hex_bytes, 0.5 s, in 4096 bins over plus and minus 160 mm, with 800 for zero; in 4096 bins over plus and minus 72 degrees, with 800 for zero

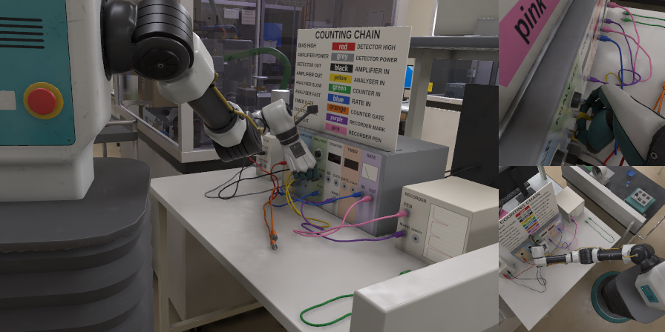R 197 375 1239, 26 79 55, 42 42 -81, 1, tips 16 35 106, 18 57 108, 7 45 63, -10 43 56, -22 42 51. Base. Camera 1266, 1 27 96, 100 -3 0

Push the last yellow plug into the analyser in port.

7F87FC7FC800800800D907F26FE8597D190B8558007F084A8017F08357F77F78248027FC7FF
